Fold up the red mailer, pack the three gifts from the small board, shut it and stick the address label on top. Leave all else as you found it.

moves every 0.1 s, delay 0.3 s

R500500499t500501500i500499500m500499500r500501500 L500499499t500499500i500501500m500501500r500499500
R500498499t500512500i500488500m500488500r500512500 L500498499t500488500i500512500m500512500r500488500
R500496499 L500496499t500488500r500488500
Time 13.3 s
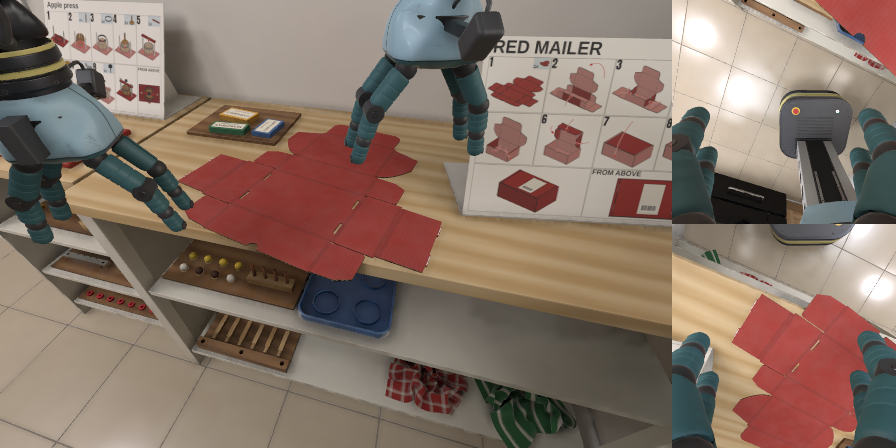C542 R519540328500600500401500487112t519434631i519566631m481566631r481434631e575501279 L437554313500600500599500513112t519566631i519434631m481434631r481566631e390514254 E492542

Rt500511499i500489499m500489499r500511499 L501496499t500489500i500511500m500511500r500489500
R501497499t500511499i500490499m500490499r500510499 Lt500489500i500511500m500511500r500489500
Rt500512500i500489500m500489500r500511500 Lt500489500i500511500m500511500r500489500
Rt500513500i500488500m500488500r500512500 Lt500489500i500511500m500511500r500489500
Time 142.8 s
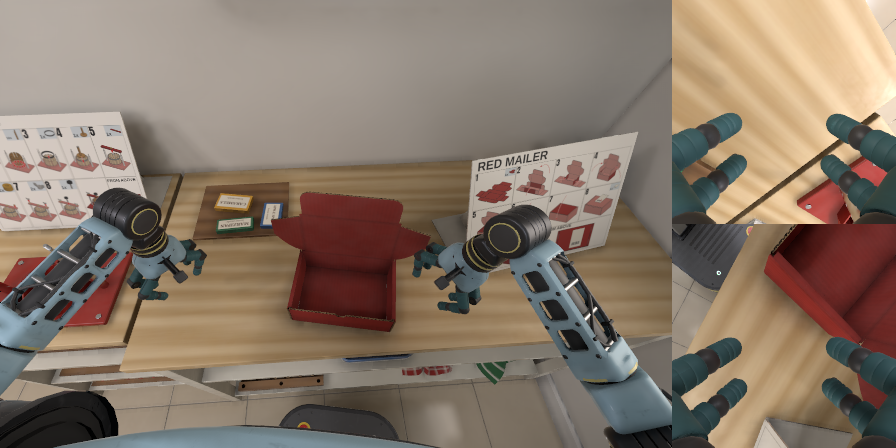C554 R547643314470595505447479582060t519462620i519538620m481538621r481462620e592609244 L409648321492600497437493422060t519538620i519462620m481462620r481538620e387597252 E506554

R519500503500522511500
R519500503500523511500
R518500503500523511500
R518500502500523511500
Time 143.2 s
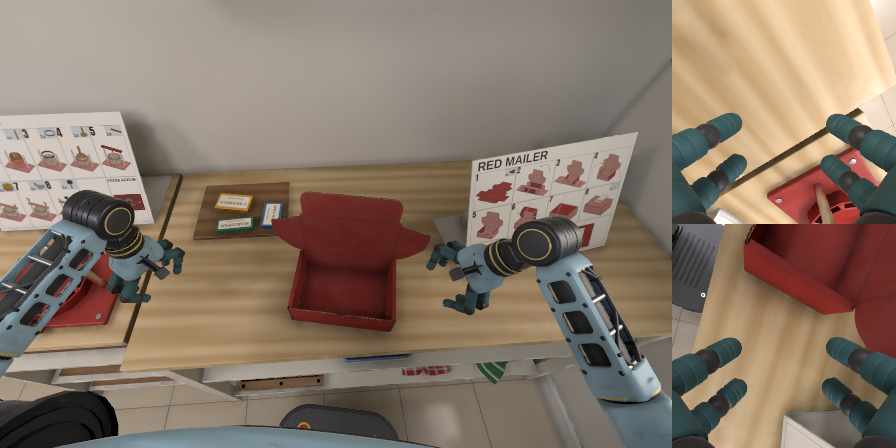C554 R553642316461591513472474592060t519462620i519538620m481538621r481462620e593610237 L401648320493600496447493415060t519538620i519462620m481462620r481538620e385595248 E506554

R517499502500522511500
R513499501500516508500
R508500501
R504500500
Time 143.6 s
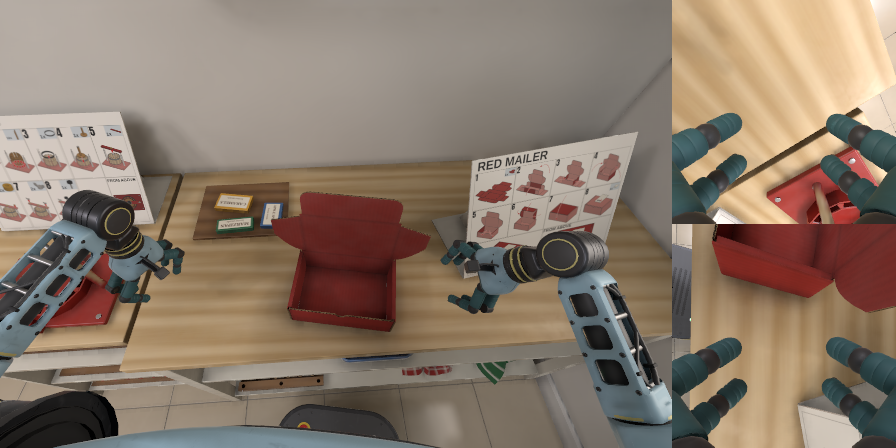C554 R558642317454586524498473596060t519462620i519538620m481538621r481462620e591611231 L401648320493600496447493415060t519538620i519462620m481462620r481538620e385595248 E506554

hold
hold
hold
hold
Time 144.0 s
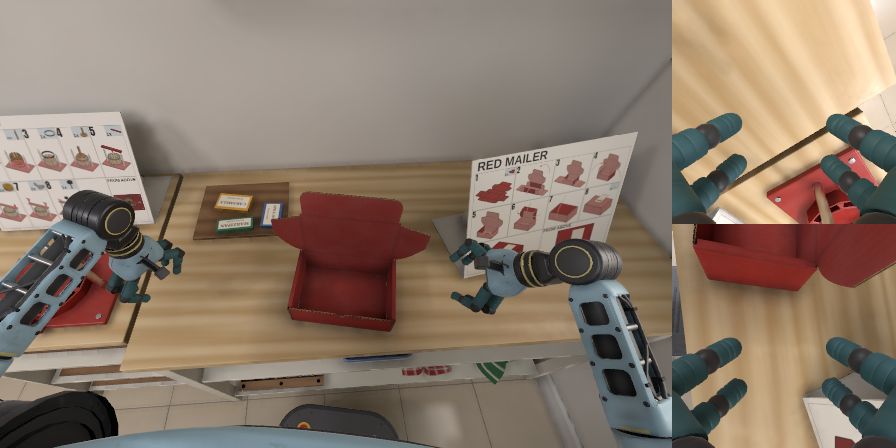C554 R561642318453583529510473596060t519462620i519538620m481538621r481462620e590612227 L401648320492600496447493415060t519538620i519462620m481462620r481538620e385595248 E506554

hold
R501499498 L501499499
hold
hold
R501500498
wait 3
B500501498
B498504491
B494509479
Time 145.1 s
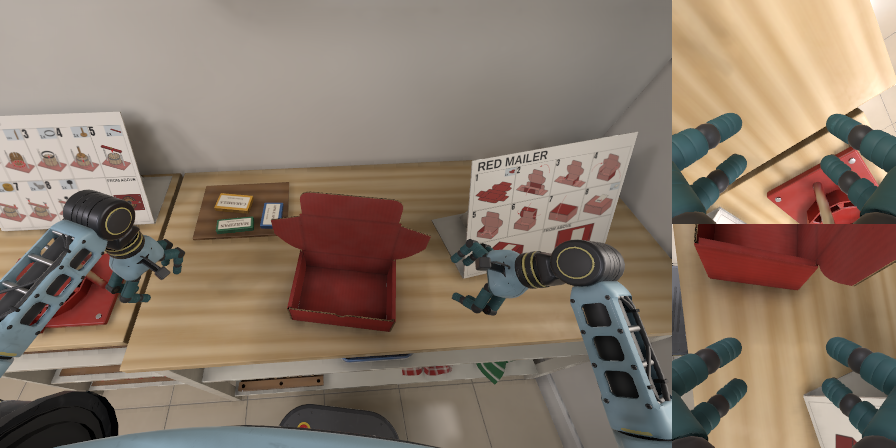C554 R561642317453583529510473596060t519462620i519538620m481538621r481462620e590612227 L401648320492600496447493415060t519538620i519462620m481462620r481538620e385595248 E506554

B491514465
B489520453
B487524443
B484528434
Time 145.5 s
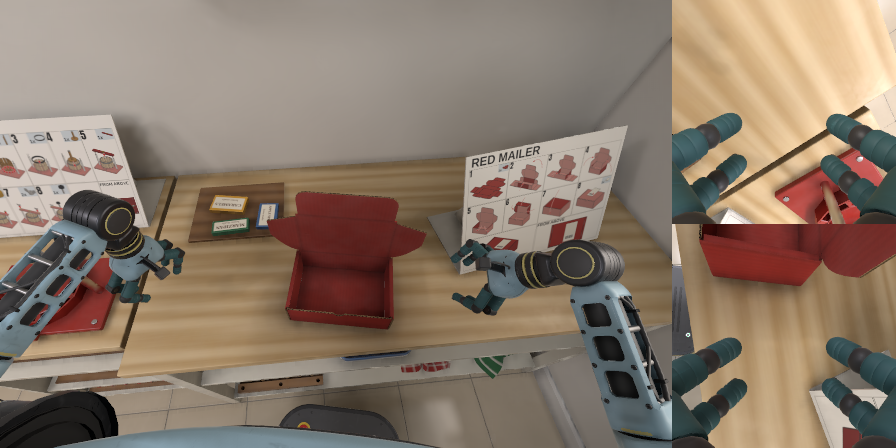C554 R561642317453583528510473596060t519462620i519538620m481538621r481462620e590612228 L401647320492600496447493415060t519538620i519462620m481462620r481538620e385595246 E506554

B483531427
B482534422
B482535419
B481535419
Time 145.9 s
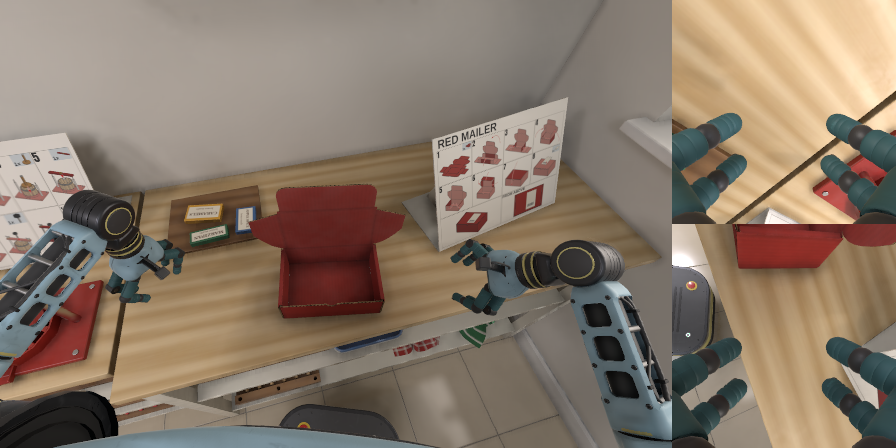C554 R561642317453583529510473596060t519462620i519538620m481538621r481462620e591612230 L401647320492600496447493415060t519538620i519462620m481462620r481538620e386595246 E506554

B482534421
B483532425
B485529432
B486525440
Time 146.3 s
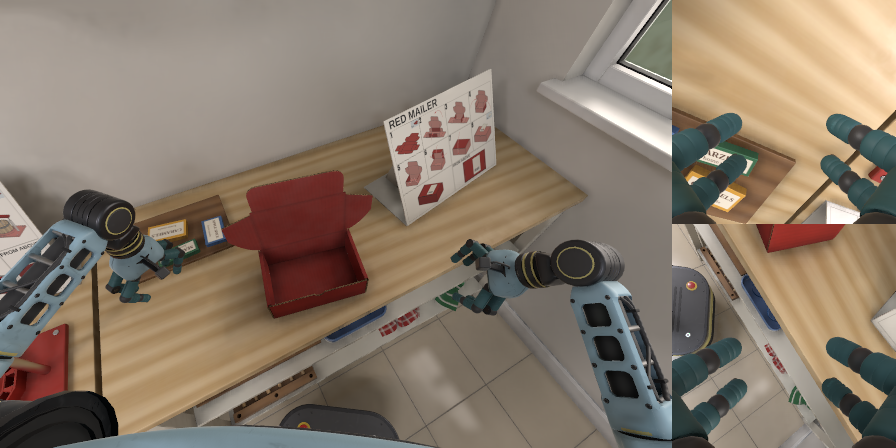C554 R561642318453583529510473596060t519462620i519538620m481538621r481462620e591612231 L401648320492600496447493415060t519538620i519462620m481462620r481538620e386595246 E506554

B488521450
B490516462
B494511475
B497505488
